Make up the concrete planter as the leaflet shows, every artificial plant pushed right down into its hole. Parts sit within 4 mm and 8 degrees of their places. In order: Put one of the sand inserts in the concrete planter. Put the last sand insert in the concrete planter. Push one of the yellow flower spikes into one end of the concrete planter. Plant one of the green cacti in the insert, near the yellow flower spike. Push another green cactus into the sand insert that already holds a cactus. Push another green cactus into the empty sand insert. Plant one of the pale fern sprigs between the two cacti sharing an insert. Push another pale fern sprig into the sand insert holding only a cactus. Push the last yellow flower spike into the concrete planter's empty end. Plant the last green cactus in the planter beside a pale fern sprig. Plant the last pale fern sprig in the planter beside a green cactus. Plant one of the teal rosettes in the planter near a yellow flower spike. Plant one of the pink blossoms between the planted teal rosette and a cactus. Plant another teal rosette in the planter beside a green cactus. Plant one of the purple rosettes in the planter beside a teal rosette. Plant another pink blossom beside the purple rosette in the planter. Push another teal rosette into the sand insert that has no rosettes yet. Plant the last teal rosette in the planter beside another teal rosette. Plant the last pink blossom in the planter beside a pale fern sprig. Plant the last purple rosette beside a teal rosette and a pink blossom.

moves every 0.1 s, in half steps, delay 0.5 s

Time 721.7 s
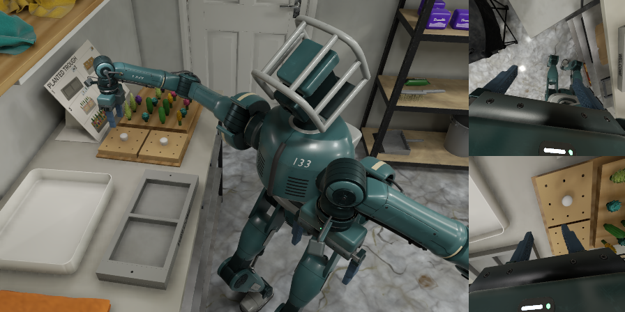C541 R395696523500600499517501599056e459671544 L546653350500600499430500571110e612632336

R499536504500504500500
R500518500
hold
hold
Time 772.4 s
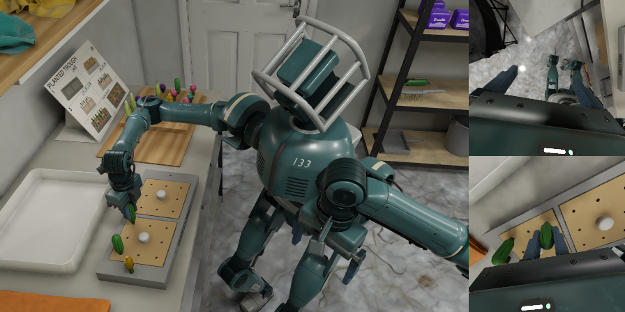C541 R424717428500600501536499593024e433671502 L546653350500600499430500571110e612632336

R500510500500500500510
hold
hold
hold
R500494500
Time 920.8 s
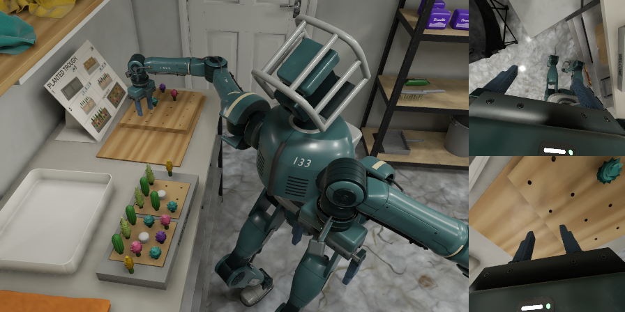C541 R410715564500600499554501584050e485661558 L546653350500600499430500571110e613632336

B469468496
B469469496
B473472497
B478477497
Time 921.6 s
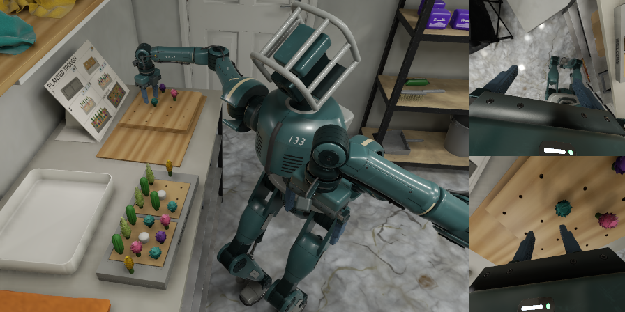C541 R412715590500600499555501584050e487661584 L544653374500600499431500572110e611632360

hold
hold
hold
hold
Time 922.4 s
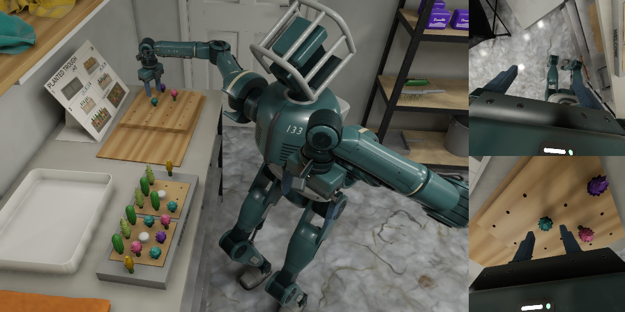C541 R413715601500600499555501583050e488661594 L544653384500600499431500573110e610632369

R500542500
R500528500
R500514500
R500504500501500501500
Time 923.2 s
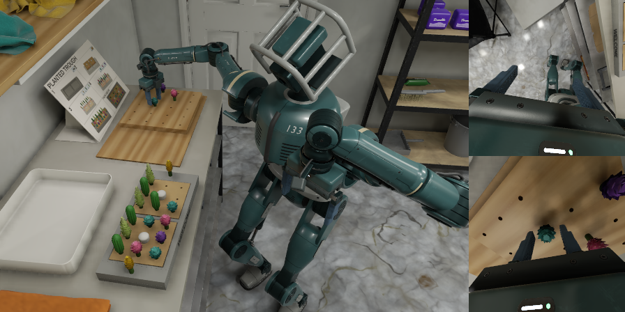C541 R412726601500600499556501583050e487663594 L544653384500600499431500573110e610632369

R500500500500500500465
R500496500
R500484500
R501466499e501500501
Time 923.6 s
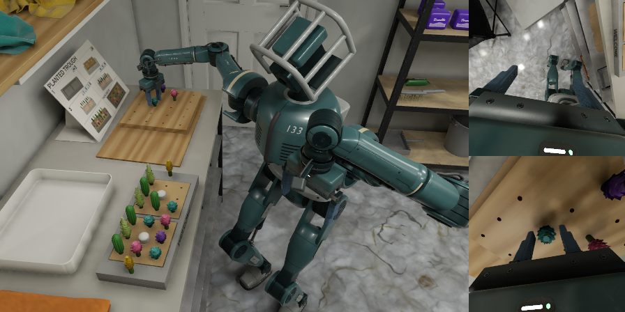C541 R412727601499600500556501583044e487663594 L544653384500600499431500573110e610632369

R501440496500498500500e504496501
R503422489500494500500e504488501 Le500496500
R510416467500490500500e507480501
R520424441501486499500e514484503
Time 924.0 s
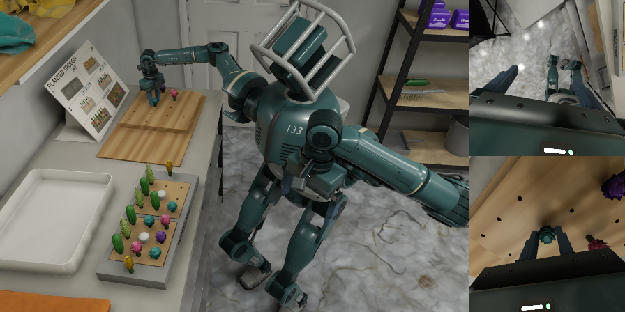C541 R412727601499600500556501583034e487663594 L544653384500600499431500573110e610632369

R525446415501482499500e518492504
R530470400499480499500e518498504
R532488391499480499500e511502503
R534494390499478499500e504506501
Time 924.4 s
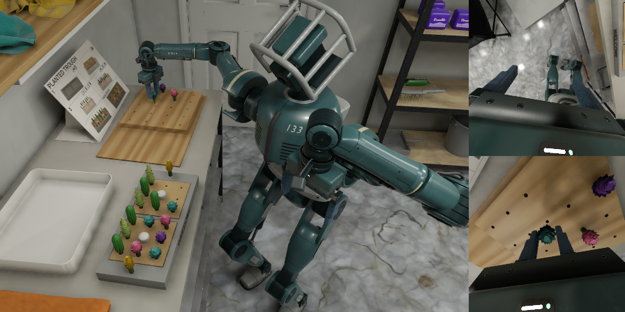C541 R412715600499600499554501584034e488662594 L544653384500600499431500573110e610631369

R532494388499476499500
R534496390499476499500
R532494388499474499500
R534494387499474499500e466506492
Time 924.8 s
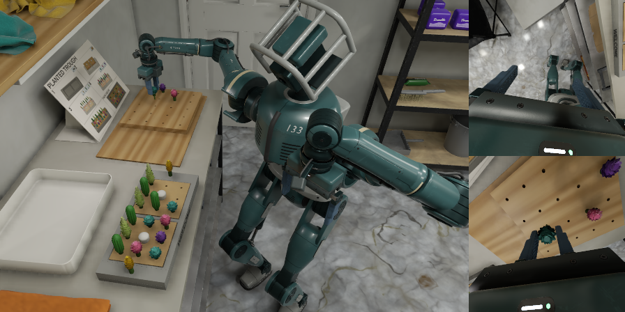C541 R417704584499600500543500590034e491659595 L544653384500600499431500573110e610631369

R534494390499474499500
R532494391497472500500
R531494392499472499500
R532494391499472499500
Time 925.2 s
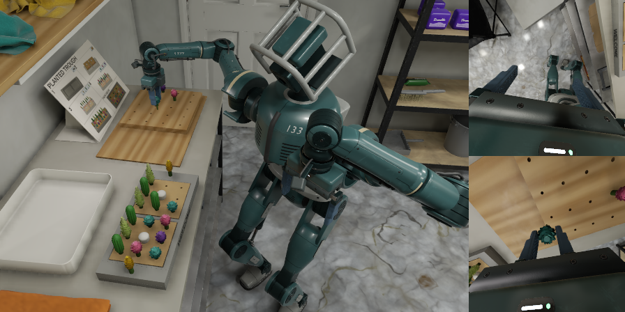C541 R424702562499600501528500596034e490660595 L544653384500600499431500573110e610631369

R532494391499472499500
R534492390499472499500
R532492391500472500500
R532494394500472500500
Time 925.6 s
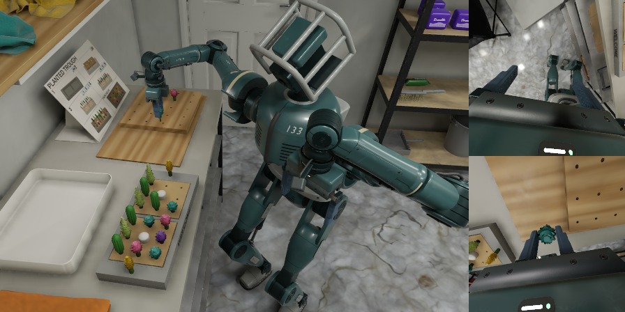C541 R431700539499600500509500600034e482660592 L544653384500600499431500573110e610632369

R532494394499474499500
R532494394499476499500e416510403
R532494391499476501500e423504393 Le500496500
R532496391499476501500e432502384
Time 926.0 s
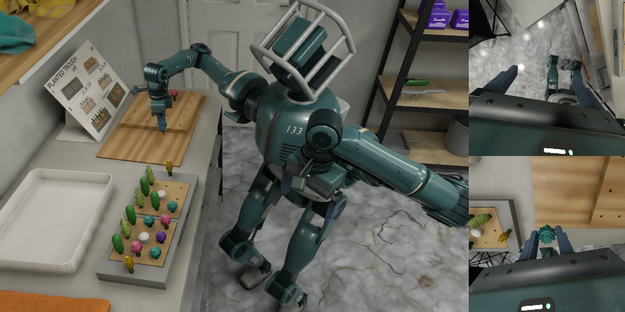C541 R437699516500600500489500599034e465661583 L544653384500600499431500573110e610632369

R532502391500478500500e442504380
R531512392499478499500e457506381
R531530398499480499500
R528548409497482500500
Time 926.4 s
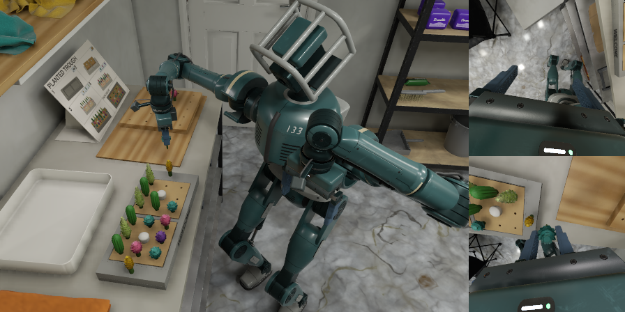C541 R444697493500600500470500595034e446664565 L544653384500600499431500573110e610631369

R521564434499486501500
R513570459499488501500
R504558482499492499500
R500538494499496499500
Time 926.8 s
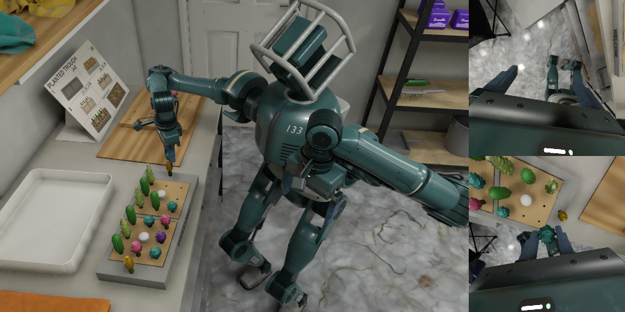C541 R451698470499600501455499589034e434664540 L544653384500600499431500573110e610631369

R500518500
R500506500
hold
hold
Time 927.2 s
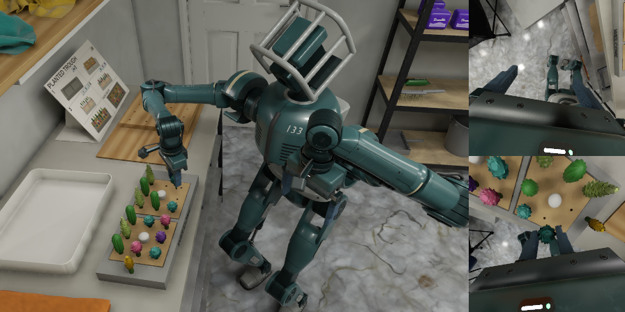C541 R456710456499600501445499584034e432670525 L544653384500600499431500573110e610631369

hold
hold
R499500499
hold
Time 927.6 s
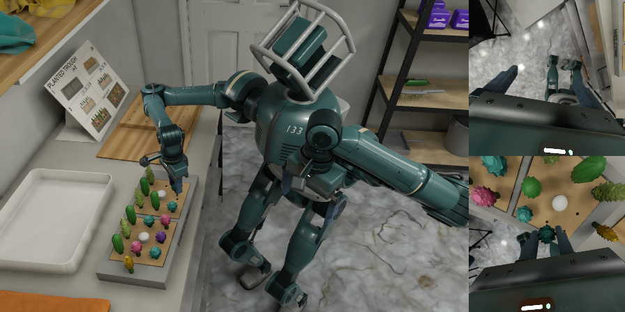C541 R456715455499600500444500583034e432672525 L544653384500600499431500573110e610631369

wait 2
R500508500
R500516500
R501522501
R501524501
R500526500
R499528499
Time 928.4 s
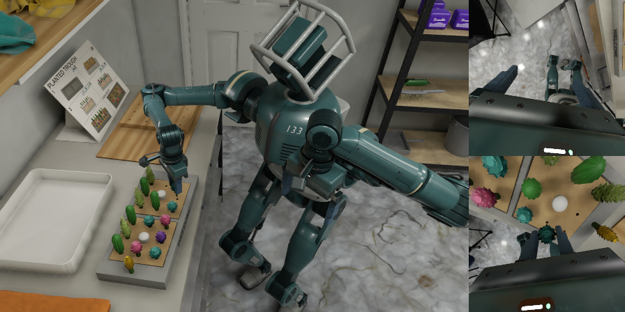C541 R455715455499600500444500583034e432672525 L544653384500600499431500573110e610631369

R500526500
R500522500
R500512500
hold
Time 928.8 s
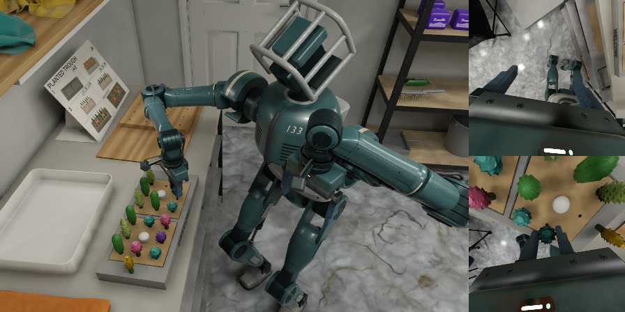C541 R455720455499600500444499583034e432674525 L544653384500600499431500573110e610631369

hold
R499506501500500500510
hold
hold
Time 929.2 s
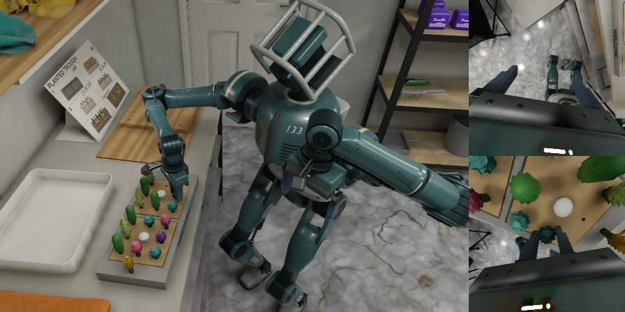C541 R455724455499600500444500583034e432676526 L544653384500600499431500573110e610631369

R500502500
R501496499
R501478499
R500456503500502500500
R496432516500506500500
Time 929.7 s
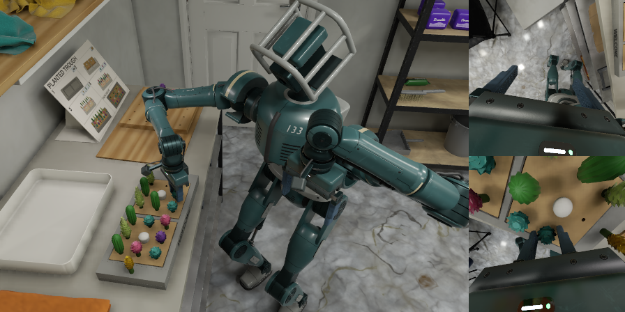C541 R455725455499600500444499583043e432676526 L544653384500600499431500573110e610632369

R489418534500512500500
R479432564500518500500
R472458591500520500500
R468484606500522500500
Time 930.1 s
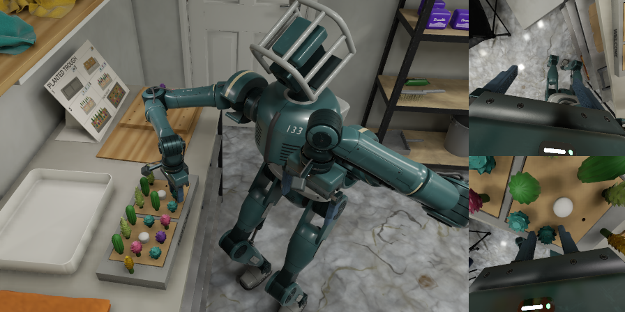C541 R455723455499600500444499583044e432676526 L544653384500600499431500573110e610631369

R466496610500524500500
R466502610501524499500
R469504610501526499500
R472504613503528500500
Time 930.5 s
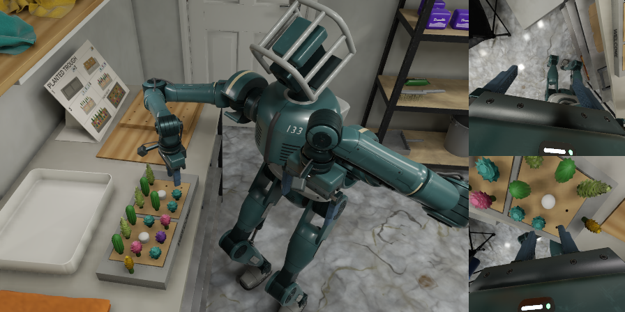C541 R453709462499600500451500587044e433670533 L544653384500600499431500573110e610631369

R473502615501530501500
R478502613500530500500e599476590
R479502615500532500500e605484579
R482502615500532500500e608486568
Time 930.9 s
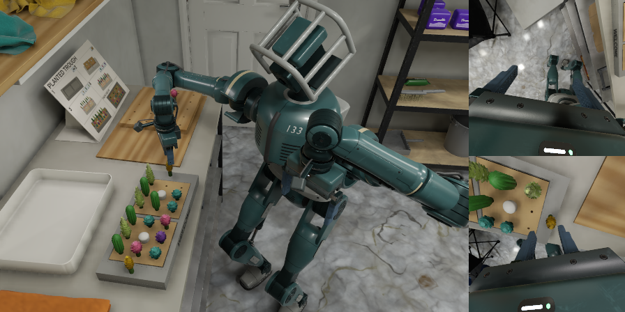C541 R446707484499600499466501594044e442666558 L544653384500600499431500573110e610632369

R483502616503532500500
R486502616503532500500
R486502616500532500504
R489502616500532500500
